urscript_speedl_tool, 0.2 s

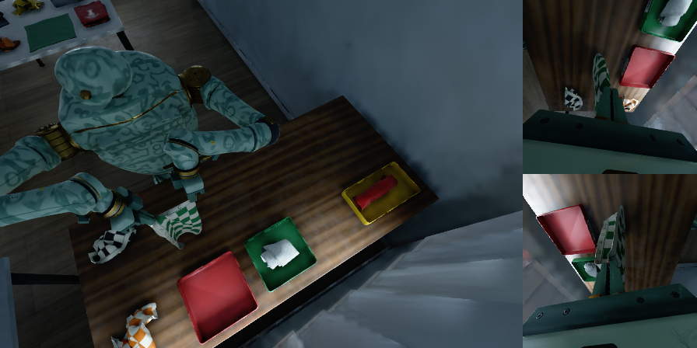R -330 681 168, 31 95 -4, -49 20 85, 3. L -214 682 238, -12 95 -29, 50 -20 -85, 2. Base. Camera 1005, 0 91 42, 100 0 0

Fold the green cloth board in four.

speedl(in_tool([0.022, 0.062, 0.121, -0.25, -0.01, 0.07]), a=5) # right
rq_move(247) # right
speedl(in_tool([0.038, -0.061, 0.117, 0.26, 0.00, -0.06]), a=5) # left
rq_move(247) # left
set_base([0.000, 0.000, 0.00])
